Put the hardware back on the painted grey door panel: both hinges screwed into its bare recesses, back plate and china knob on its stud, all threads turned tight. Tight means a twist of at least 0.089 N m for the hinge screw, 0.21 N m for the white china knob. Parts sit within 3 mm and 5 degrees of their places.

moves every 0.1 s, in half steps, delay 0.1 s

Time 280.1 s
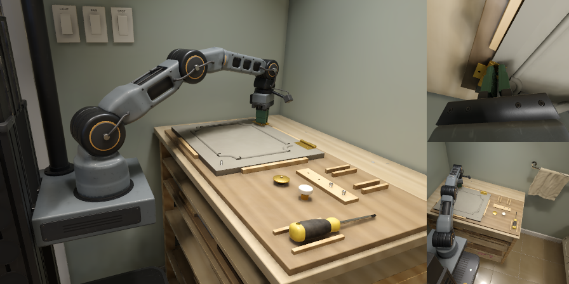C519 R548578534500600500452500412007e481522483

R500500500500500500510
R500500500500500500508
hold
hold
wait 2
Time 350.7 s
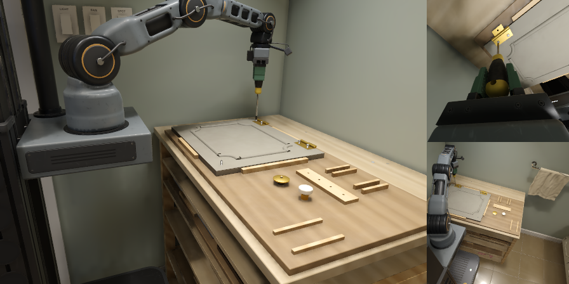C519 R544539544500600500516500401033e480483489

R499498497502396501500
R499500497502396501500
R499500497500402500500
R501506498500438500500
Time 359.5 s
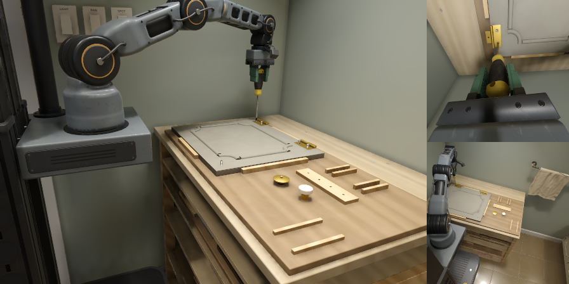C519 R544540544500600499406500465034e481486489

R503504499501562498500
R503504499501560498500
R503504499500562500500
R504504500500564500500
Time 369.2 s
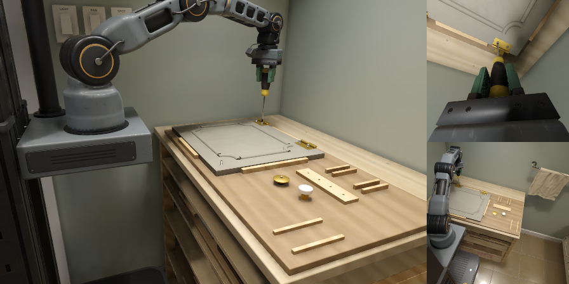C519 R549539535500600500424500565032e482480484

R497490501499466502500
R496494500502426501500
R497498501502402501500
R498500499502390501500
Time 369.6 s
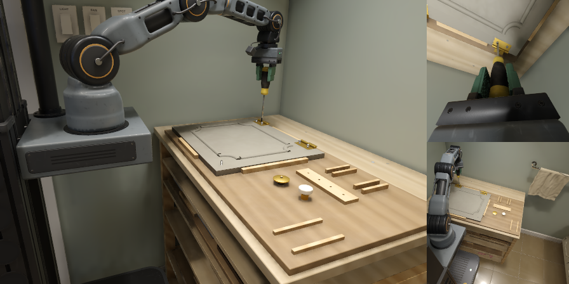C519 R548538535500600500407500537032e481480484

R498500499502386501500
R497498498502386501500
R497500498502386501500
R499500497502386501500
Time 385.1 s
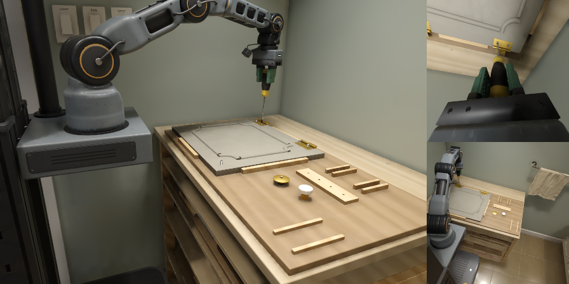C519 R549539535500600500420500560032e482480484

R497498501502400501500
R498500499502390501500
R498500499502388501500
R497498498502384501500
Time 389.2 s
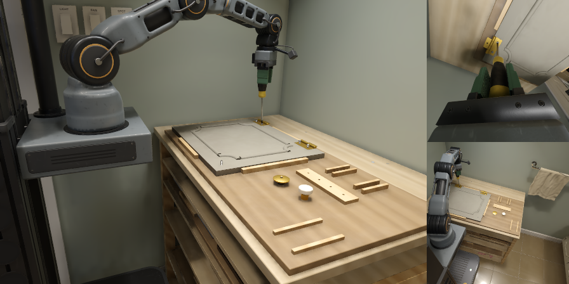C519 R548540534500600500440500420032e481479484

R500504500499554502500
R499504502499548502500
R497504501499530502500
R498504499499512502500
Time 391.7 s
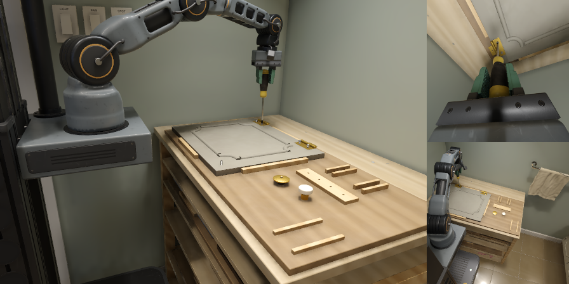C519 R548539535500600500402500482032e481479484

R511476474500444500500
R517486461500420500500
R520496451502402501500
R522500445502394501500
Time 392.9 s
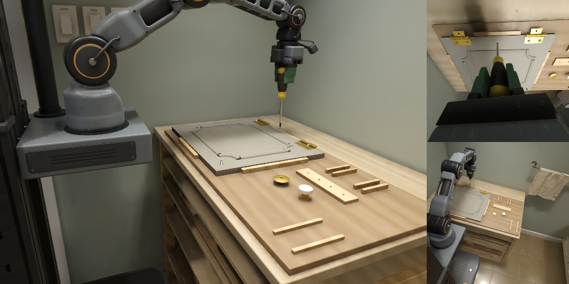C519 R561535504500600500569501428032e486472468

R522500448500390500500
R524500446500388500500
R524502446502388501500
R521500447502392501500
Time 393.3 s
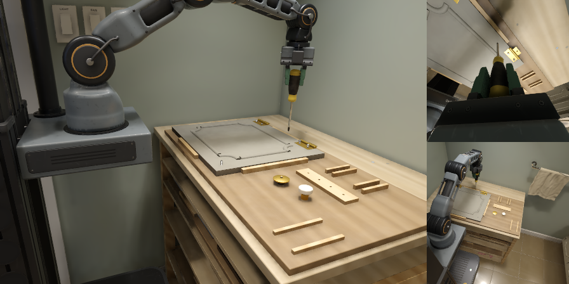C519 R566536493500600500600500503032e488473463

R520500449500394500500
R518500455500408500500
R515500467500428500500
R509500482500458500500
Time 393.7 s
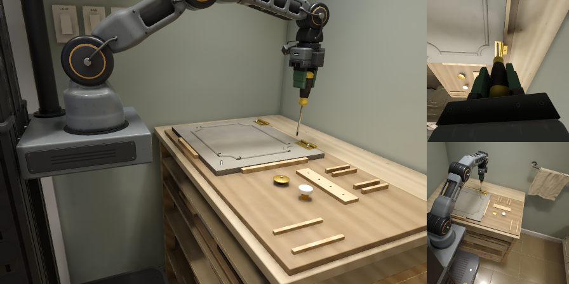C519 R570536482500600500572500569032e490474459

R501500494
hold
R500498500
hold
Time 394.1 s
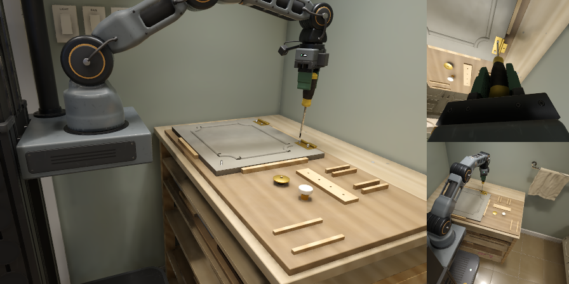C519 R571536481500600500564500577032e490474459

hold
R500508500
R501516498502500501500
R501518498
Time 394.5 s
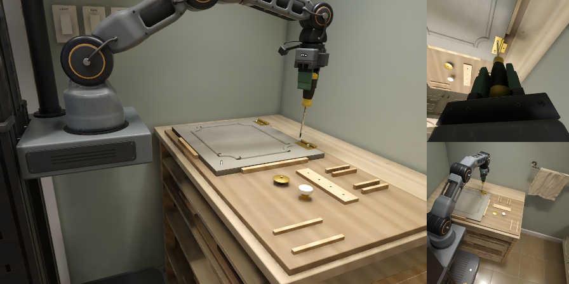C519 R571537481500600500564500577032e491475459

R501512498500506500500
R498508499500544500500
R498506499500586500500
R498506499500602500500
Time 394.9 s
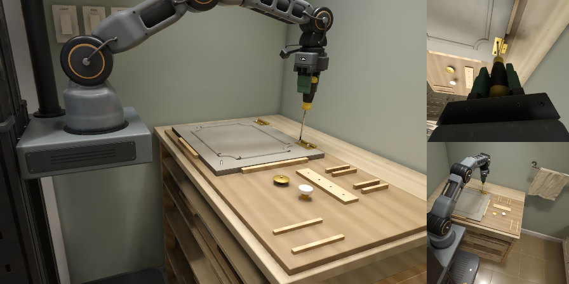C519 R571539480500600500580500560032e491475459

R498506499499606502500
R498506499499608502500
R497506501498608499500
R497506501498608499500
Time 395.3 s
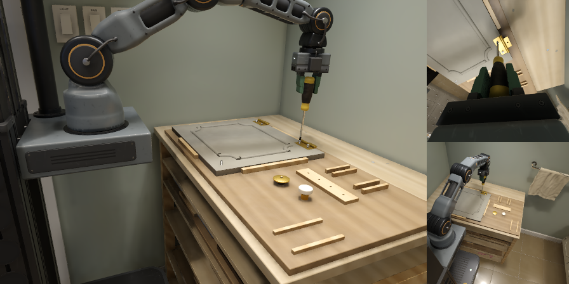C519 R571539480500600500599500484032e491474459

R497506501499606502500
R498506499499608502500
R497504501500600500500
R497498501500564500500
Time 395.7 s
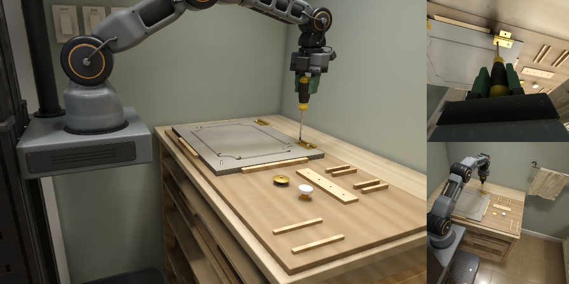C519 R570539480500600500558500418032e490473459

R500492500499516502500
R500492500499466502500
R501496498500426500500
R503498499503404499500
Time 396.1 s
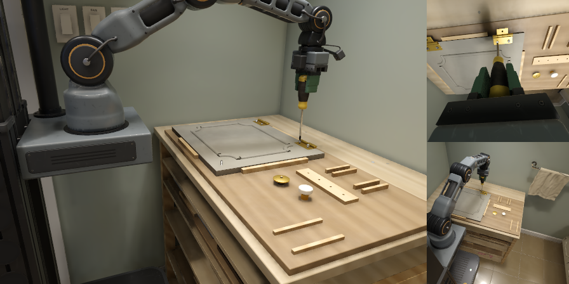C519 R570538480499600500559500419032e490473459

R503498499502398501500
R503500499500394500500
R502500501501392498500
R502500501503392499500
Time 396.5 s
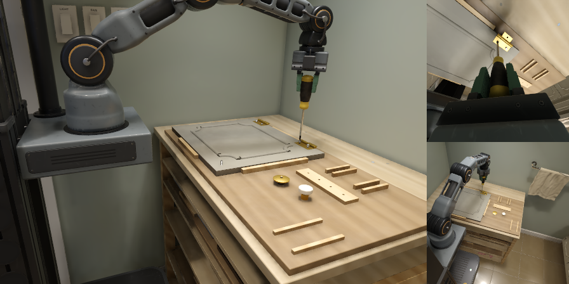C519 R571538480500600500599500484032e490474459

R502500501502400501500
R502506501500438500500
R500510500500478500500
R500508500
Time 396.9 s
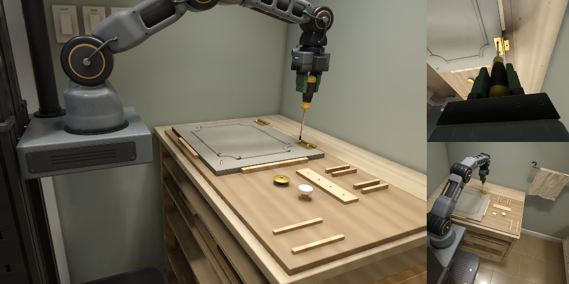C519 R571539480500600500591500541032e491475459

hold
hold
R498504499500548500500
R497506498498596499500
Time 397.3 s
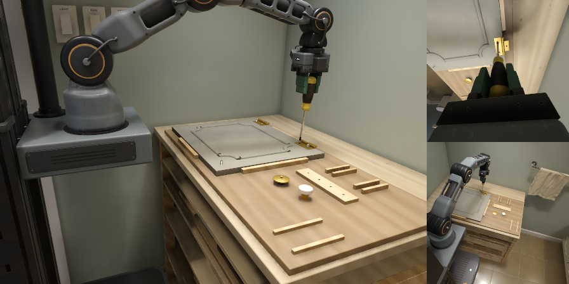C519 R571539480500600500592500538032e491475459

R497506498498614499500
R498506499500614500500
R498506499499616502500
R497506501497616501500
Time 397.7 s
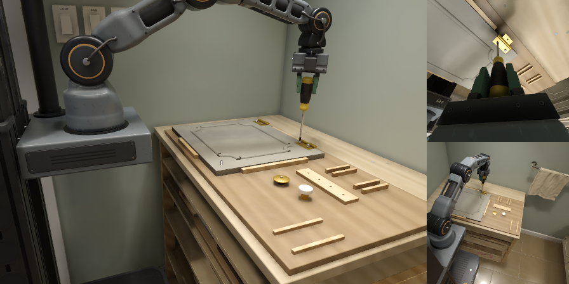C519 R571539480500600500590500457032e490474459

R497506501497616501500
R497506501498616499500
R497506501500614500500
R499506502499616502500
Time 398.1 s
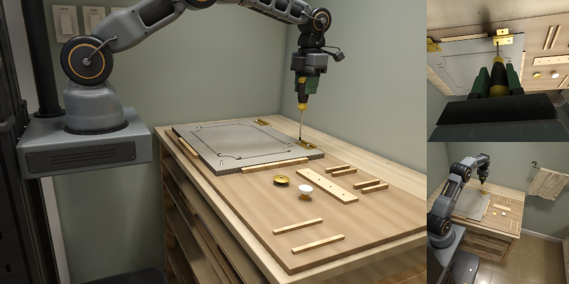C519 R570539480500600500516500401032e490473459

R499506502499616502500
R499506502497614501500
R499506502497616501500
R501506503499616502500
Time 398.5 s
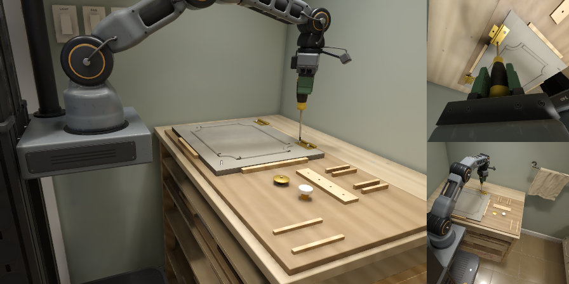C519 R570539481500600500444500417032e490473459

R501506503499614502500
R501506503497614501500
R500506500498614499500
R500506500500614500500
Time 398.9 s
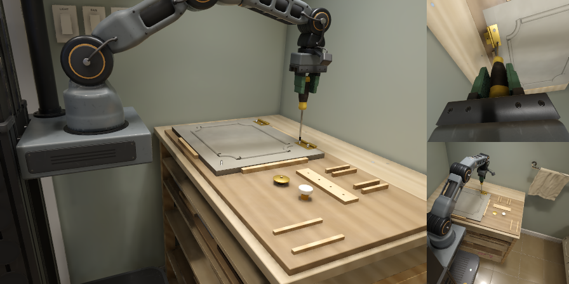C519 R570539481500600500400500498032e490474459

R503506499499616502500
R503506499499616502500
R501506498499614502500
R501504498500608500500
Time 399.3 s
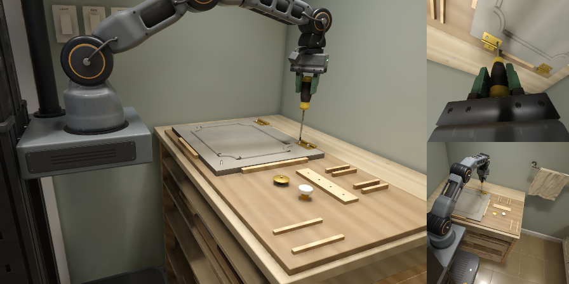C519 R571539481500600500426500567032e491475459

R500498500499568502500
R499492502499520502500
R497492501500466500500
R497494501502426501500
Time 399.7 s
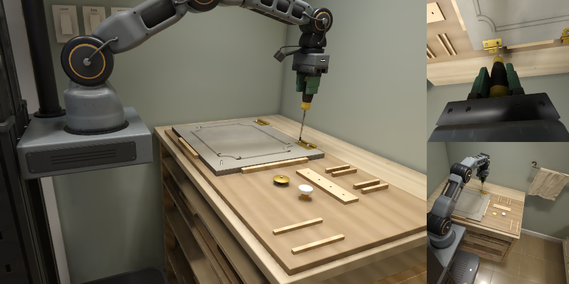C519 R571538481500600500453500588032e491475459

R499498502502402501500
R499500502502390501500
R497500501503386499500
R497498498503384499500
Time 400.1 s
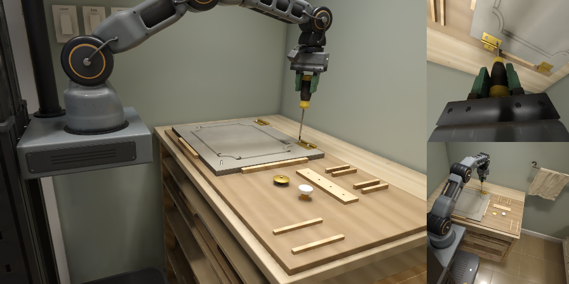C519 R571538482499600500405499532032e491474459

R497498498500386500500
R497500498500386500500
R498500499502386501500
R499500497502384501500
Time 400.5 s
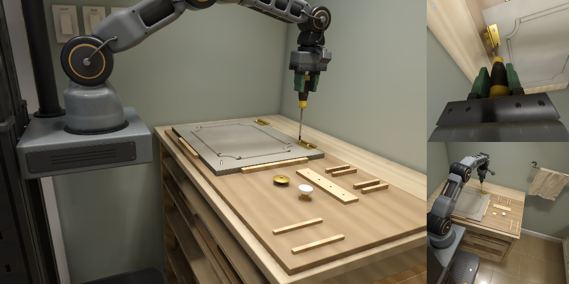C519 R570538481500600500414500449032e490473459

R500500496502384501500
R499500497502384501500
R499500497502386501500
R500500496500386500500
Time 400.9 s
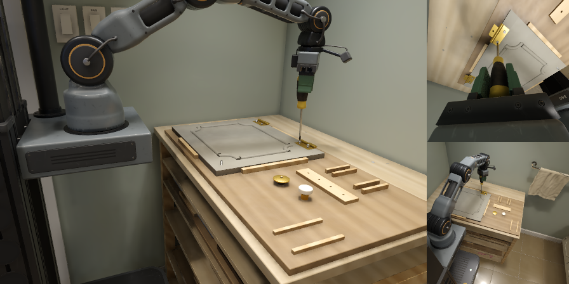C519 R570538481499600500484500401032e490473459

R502500497500384500500
R501498498502384501500
R503500499502386501500
R503500499503386499500
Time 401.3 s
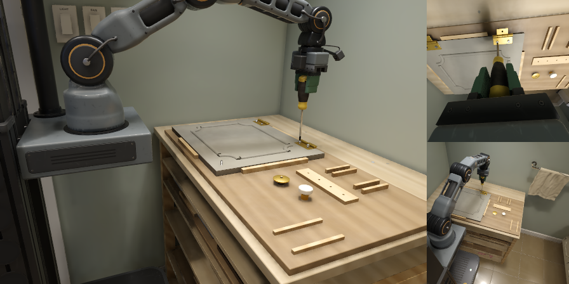C519 R570538480499600500566500424032e490474459

R503500499503384499500
R503498499500384500500
R502498501500386500500
R503500502502394501500
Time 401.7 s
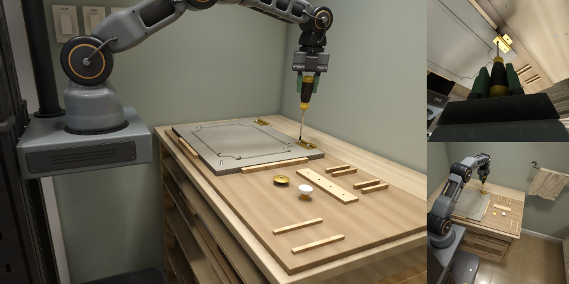C519 R571538480500600500600500502032e491474459

R502506501502432501500
R500512500500476500500
hold
hold
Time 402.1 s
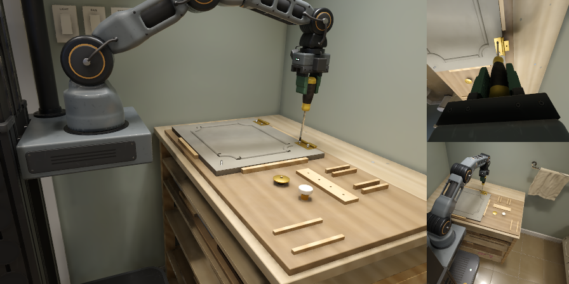C519 R571539480500600500591500542032e491475459

hold
R498504499500548500500
R497504498500596500500
R498504499500614500500
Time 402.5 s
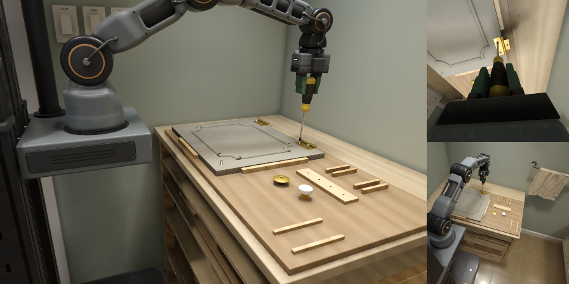C519 R571539480500600500600500509032e491474459

R498504499499616502500
R497506501497614501500
R497506501498614499500
R497506501498616499500
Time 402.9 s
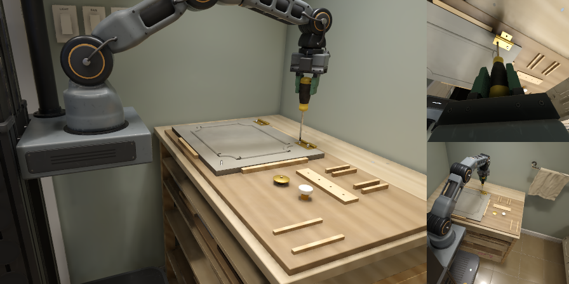C519 R570539480500600500572500431032e490474459

R497506501500616500500
R499506502499614502500
R499506502499616502500
R499504502497616501500
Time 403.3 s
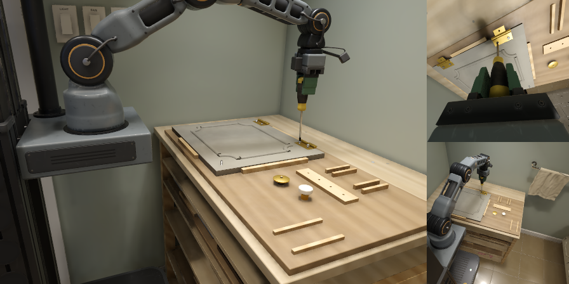C519 R570539481500600500495500400032e490474459

R498504503498616499500
R499506502497614501500
R501506503499616502500
R502506501499616502500
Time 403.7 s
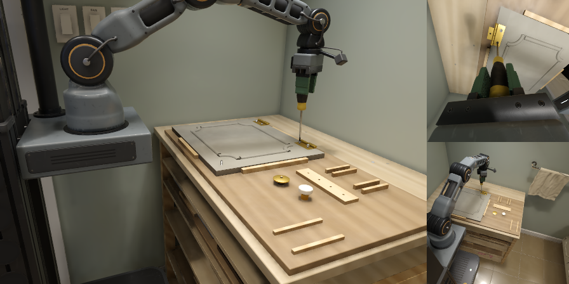C519 R570539481500600500421500439032e490474459

R502506501500616500500
R500506500498616499500
R502506501497614501500
R502506501499614502500
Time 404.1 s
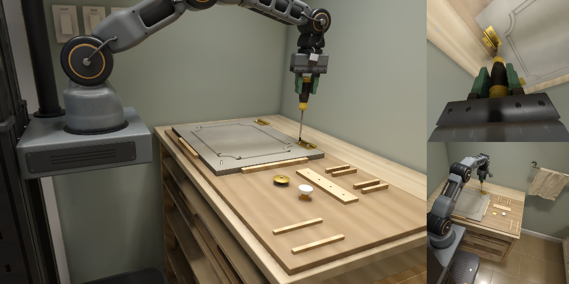C519 R571539481500600500402500519032e491474459

R502506501499616502500
R500506500500616500500
R501504498499606502500
R500498500499566502500
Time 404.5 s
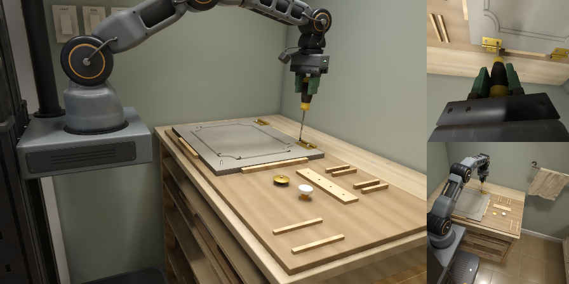C519 R571539481500600500449500586032e491475459

R500492500499520502500
R497490501500468500500
R497494501502426501500
R499500502502400501500
